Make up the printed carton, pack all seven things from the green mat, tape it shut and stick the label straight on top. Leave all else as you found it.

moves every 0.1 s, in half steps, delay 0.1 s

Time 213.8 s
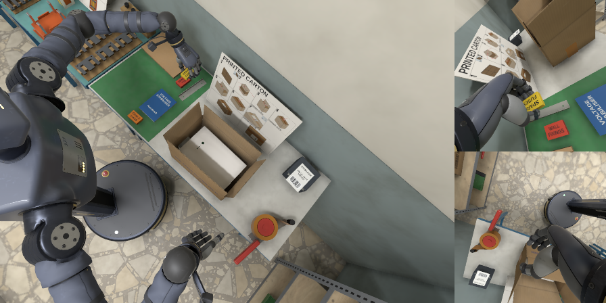C573 R514700235570557543451582470042t515518624i521575625m504575625r488576622l472578609e454683165 L484735400501600499424502565030t516477624i521432625m504432625r488432622l472435609e389698423

L478414398
L488422399e527486502
L500432397
L518444397500502500500
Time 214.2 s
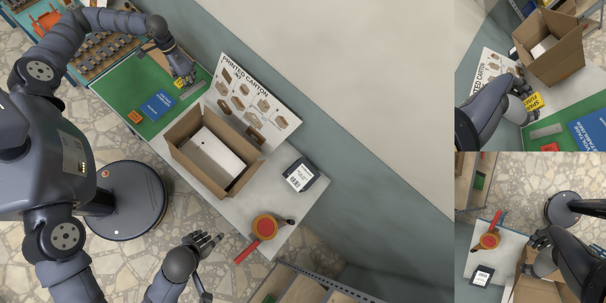C573 R514700235570557543451582470042t515518624i521575625m504575625r488576622l472578609e454683166 L481717377502600499424502565030t516477624i521432625m504432625r488432622l472435609e394695423

L536454396r500503499
L556466397
L568478395498500500500
L575488399
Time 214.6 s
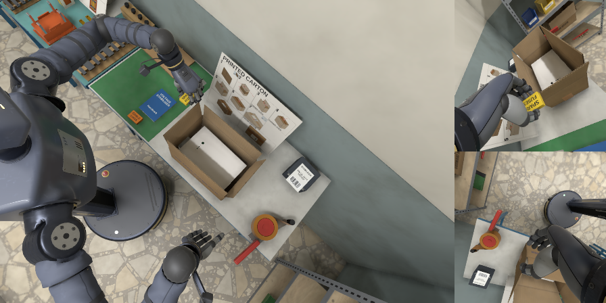C573 R514700235570557543451582470042t515518624i521575625m504575625r488576622l472578609e454683166 L492710354501600499425501566030t516477624i521432625m504432625r488432622l472435609e418698415

L575496403
L567514416
L555534432
L541558450
